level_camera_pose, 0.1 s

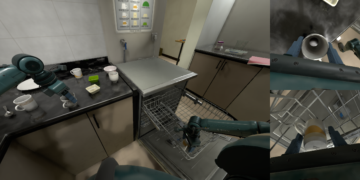R 344 639 261, 9 99 -8, 1 8 100, 71. L -340 316 348, 12 97 22, 89 -1 -46, 63. Base. Head -14 37. Camera 1225, 0 60 80, 100 0 0
R586660315509599492501508600071 L415579337512597522589499454063 B500500500 E500500

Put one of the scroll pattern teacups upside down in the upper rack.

R586658315509599492501508600071 L415578337512597522589499454059 E501500
